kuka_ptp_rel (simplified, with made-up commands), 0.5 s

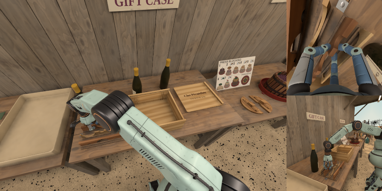R joints -45 64 59 -5 54 45, 457 469 850, 1 0 -100, 100 4 1, 19, tips 0 -19 147, 14 9 147, -15 9 147. Torso joints 314. Base. Camera 46 196 1563, 65 -12 -75, -18 -98 0

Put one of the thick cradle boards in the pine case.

GRIP(12.8)
SET_index({index_x -5.7, index_y -3.6, index_z 0.4})
